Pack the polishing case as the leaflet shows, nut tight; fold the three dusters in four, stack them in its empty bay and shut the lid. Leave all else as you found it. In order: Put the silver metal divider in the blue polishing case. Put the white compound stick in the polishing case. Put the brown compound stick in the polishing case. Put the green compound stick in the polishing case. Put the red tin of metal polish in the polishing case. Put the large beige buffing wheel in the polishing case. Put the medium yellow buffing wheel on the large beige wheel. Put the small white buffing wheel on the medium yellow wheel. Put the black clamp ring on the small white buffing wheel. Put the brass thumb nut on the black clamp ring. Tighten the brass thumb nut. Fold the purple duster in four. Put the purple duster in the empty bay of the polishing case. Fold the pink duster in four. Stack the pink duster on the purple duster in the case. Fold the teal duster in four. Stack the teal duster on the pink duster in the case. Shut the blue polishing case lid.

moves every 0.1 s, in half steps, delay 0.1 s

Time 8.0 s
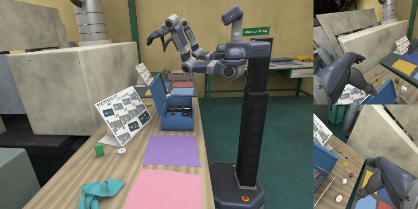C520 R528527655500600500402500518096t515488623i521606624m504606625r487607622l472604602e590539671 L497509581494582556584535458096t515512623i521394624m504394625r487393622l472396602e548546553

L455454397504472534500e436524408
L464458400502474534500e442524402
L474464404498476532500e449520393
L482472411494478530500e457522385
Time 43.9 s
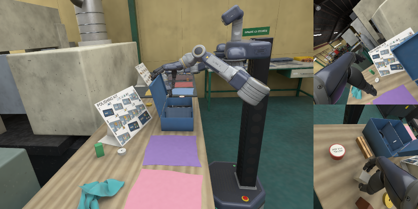C520 R517631661493598520534521408044t515517624i524576625m507577625r490540566l479539559e582572663 L502555488458591507589542484096t515512623i521394624m504394625r487393622l472396602e592556426

Rt500504500i500495500m500495500
Rt500503500i500495500m500495500
Rt500503500i500495500m500495500
Rt500503500i500495500m500495500
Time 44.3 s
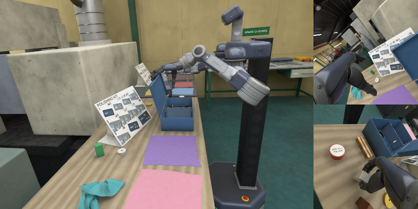C520 R517631661493598520534521408032t515523624i524569625m507570625r490540566l479539559e582572663 L502555488458591507589542484096t515512623i521394624m504394625r487393622l472396602e592556426

Rt500500501i500499500m500495500
Ri499498500m500499500
Rt500508499i499496499m499497499r500500499l500500499
Rt501517496i499492498m499495498r500500497l500500497
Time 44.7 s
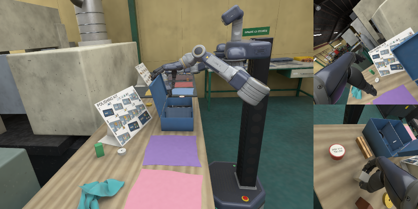C520 R517631661493598520534521408030t515522625i524567626m507566626r490540566l479539559e582572663 L502555488458591507589542484096t515512623i521394624m504394625r487393622l472396602e592556426

Rt502521494i499490497m499492497l501500497
Rm500492496r500500497
Rt502520494i498487496m500489496r500500497l501501498
Rl501501498
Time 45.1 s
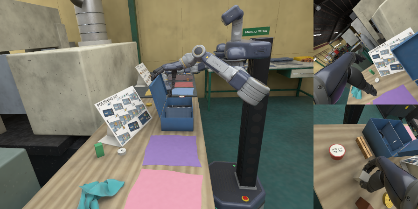C520 R517631661493598520534521408026t515525624i524566626m506566625r490540563l479539557e582572663 L502555488458591507589542484096t515512623i521394624m504394625r487393622l472396602e592556426

Rr500500497l500500498
Ri499488497r500500497l500500498
R502496500
R502486500r500501497l500501498e500488504
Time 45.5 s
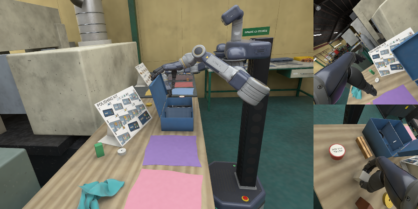C520 R517631661493598520534521408026t515525624i524566625m506566625r490540560l479540554e582572663 L502555488458591507589542484096t515512623i521394624m504394625r487393622l472396602e592556426

R502474500
R502462500
R502452498r499501499l500501499
R504442496500502502500
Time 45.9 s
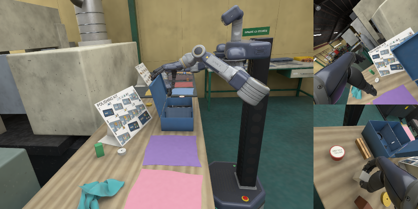C520 R517627662493598520534521408026t515525624i524566626m507566625r490541557l479541552e582569664 L502555488458591507589542484096t515512623i521394624m504394625r487393622l472396602e592556426

R510438493500504500500
R521438481500508500500r500502499e519484515
R532444470500512500500e533490520
R543452461500518500500e545494523
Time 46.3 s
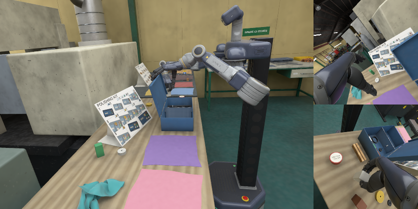C520 R519614659493598520531521407026t515525624i524566626m507566625r490542556l478541551e585565667 L502555488458591507589542484096t515512623i521394624m504394625r487393622l472396602e592556426

R549456453498522500500e550486525
R551460451498522500500e551486523
R551464449498520500500e545496517
R546472443498520500500
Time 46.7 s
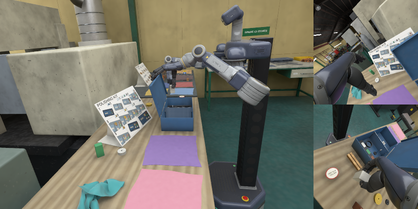C520 R529604650496598521517521404026t515525624i524566626m507566625r490543556l478541551e596563673 L502555488458591507589542484096t515512623i521394624m504394625r487393622l472396602e592556426

R542478437498518500500
R538488432500516500500
R535494428500514500500
R535496428498514500500e506508498
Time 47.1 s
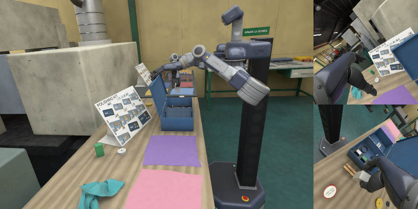C520 R538600637499598521504521402026t515525624i524566626m507566625r490543556l478541551e603565674 L502555488458591507589542484096t515512623i521394624m504394625r487393622l472396602e592556426

R535496428498514500500e506504500
R535498426500512500500e498504498
R535498426500512500500e494506498
R533500430498514500500e490506495
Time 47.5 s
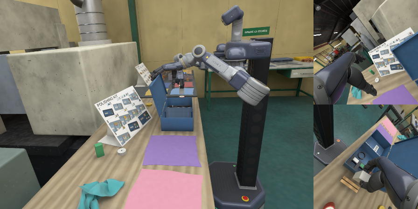C520 R545599621501598521494521403026t515525624i524566626m507566625r490543556l478541551e604567674 L502555488458591507589542484096t515512623i521394624m504394625r487393622l472396602e592556426

R530506436498512498500e490508497
R523522449498510500500e493522492
R516540467500506500500e499540488
R511554485e509542489
